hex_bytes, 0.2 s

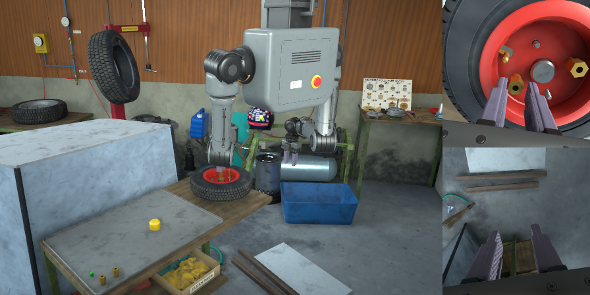R 363 724 1698, 0 100 1, 68 1 -74, 40. L -7 702 1573, 0 100 0, -42 0 -91, 26. Base. Camera 837, 0 35 94, 100 1 0

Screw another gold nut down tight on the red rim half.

80080080080080080091C8008008008067FD2AEB88800800800
